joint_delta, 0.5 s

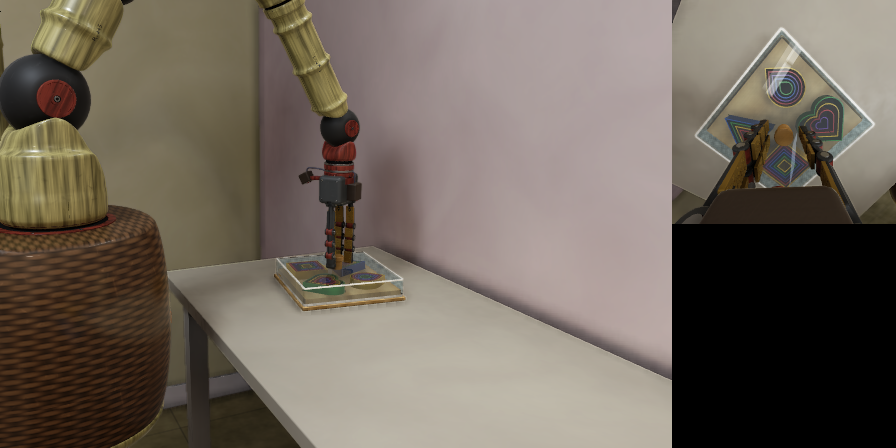R joints -7 28 32 88 0 31 64, 603 75 74, 0 0 -100, -84 -55 0, 48. Torso joints 333. Base. Camera -90 -1054 446, 51 83 -22, 86 -52 2

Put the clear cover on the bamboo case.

R500434472526502568498545 B500500500
